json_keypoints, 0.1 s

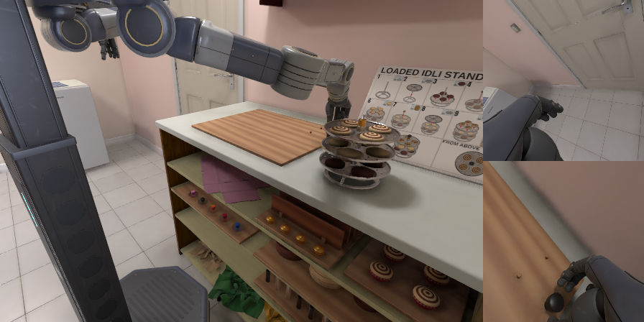R 673 -390 934, 0 1 -100, 99 17 0, 44, tips 15 17 124, 24 76 126, 6 76 125, -10 40 66, -21 39 59. L 335 504 1167, 0 0 -100, -79 -61 0, 96, tips 15 12 123, 21 -106 124, 4 -106 125, -13 -107 122, -28 -104 102. Base. Camera -237 -687 1230, 70 56 -44, 62 -78 -1
{"right": {"points": [674.0, -390.7, 1054.1, 642.0, -395.4, 934.2, 704.9, -384.7, 934.0], "thumb": [15.2, 17.2, 124.4], "index": [23.6, 76.2, 125.5], "middle": [6.1, 75.8, 125.2], "ring": [-10.4, 40.3, 65.9], "little": [-21.2, 39.0, 59.4]}, "left": {"points": [335.2, 503.9, 1286.9, 289.7, 468.4, 1166.7, 381.2, 539.7, 1167.0], "thumb": [15.1, 12.0, 123.1], "index": [21.1, -105.7, 124.2], "middle": [4.0, -106.2, 125.3], "ring": [-12.5, -106.9, 121.5], "little": [-28.1, -104.4, 102.2]}, "base": [0.0, 0.0, 0.000]}

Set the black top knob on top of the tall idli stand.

{"right": {"points": [674.5, -390.5, 1042.7, 646.7, -394.4, 922.7, 701.3, -385.2, 922.6], "thumb": [15.2, 21.3, 124.4], "index": [23.6, 71.1, 125.5], "middle": [6.1, 70.7, 125.2], "ring": [-10.5, 40.4, 66.0], "little": [-20.9, 38.9, 59.2]}, "left": {"points": [335.0, 504.0, 1286.9, 289.5, 468.4, 1166.8, 381.0, 539.7, 1167.0]}}
